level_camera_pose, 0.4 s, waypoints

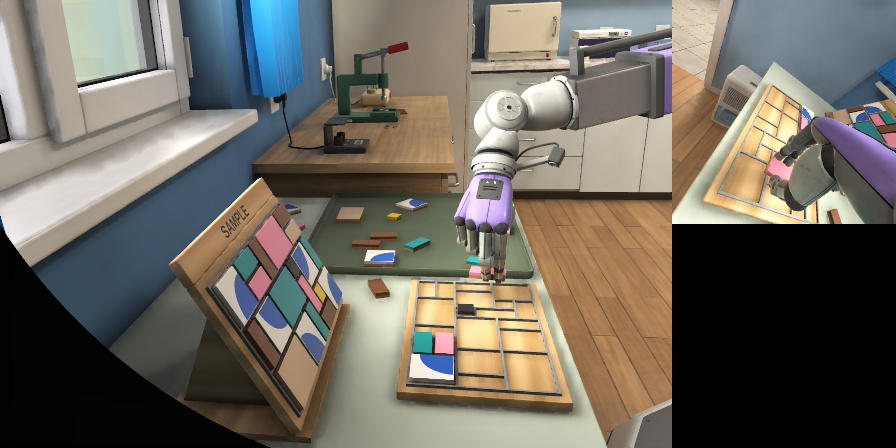R 216 366 810, 0 100 2, -37 2 -93, 19, tips 15 29 121, 23 63 123, 6 64 122, -8 29 64, -17 31 56. Base. Camera 1205, -1 33 94, 100 4 0
R554592452500600502463502407019t500500500i500500500m500500500r500500500l500500500 B500500500

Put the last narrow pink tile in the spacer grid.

R554595438500600501479501402004t502512496i499495499m500496498r500500499l500500501
